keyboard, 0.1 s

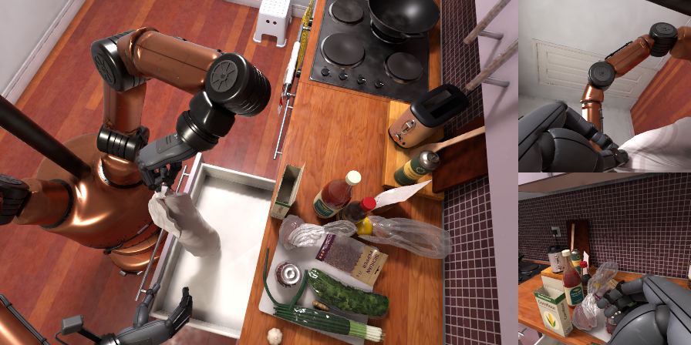R -137 609 -8, 17 57 80, 98 -6 -16, 44, tips 13 11 105, 18 68 105, 3 67 105, -11 68 102. L -137 464 157, -13 87 -47, 96 23 17, 0, tips 17 -32 105, 14 -44 106, 5 -38 53, -9 -36 47. Camera 1833, 5 93 37, 100 -6 0

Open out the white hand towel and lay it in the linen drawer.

-
